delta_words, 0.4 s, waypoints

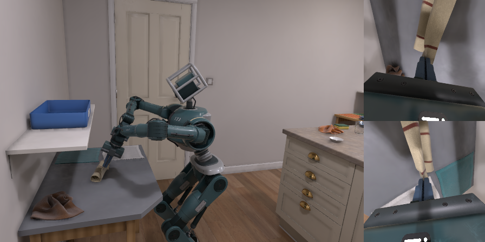R -406 553 1480, -43 90 -7, -89 -44 -12, 2. L -391 568 1249, -43 90 -6, 89 44 12, 2. Base. Camera 1426, 1 24 97, 100 -4 0

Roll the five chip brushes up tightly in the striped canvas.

R left 74 down 7 near 9 tipnear 1 tipleft 9 close 2 L left 62 down 7 near 6 tipnear 1 tipleft 9 close 1 B500500500
